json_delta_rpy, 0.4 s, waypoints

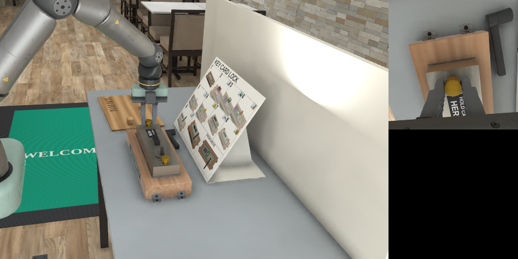R 530 145 99, -1 0 -100, 100 -8 -1, 23. Base. Camera 284 -1063 656, 29 86 -43, 95 -29 6

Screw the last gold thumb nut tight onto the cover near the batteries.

{"arm": {"position": {"x": 0.6, "y": 0.7, "z": 0.1}, "rotation": {"roll": 0.0, "pitch": 0.0, "yaw": -52.9}, "grip": 0.12}, "base": {"forward": 0.0, "left": 0.1, "turn_left": 0.0}}
